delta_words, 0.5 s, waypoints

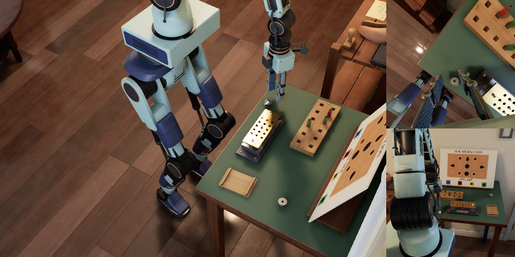R 208 1122 1099, 1 100 -1, 37 -1 -93, 44. Base. Camera 1163, -5 76 64, 100 6 0

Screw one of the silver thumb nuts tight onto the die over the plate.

R right 3 down 8 near 6 tipnear 10 cw 5 tipleft 29 B500500500
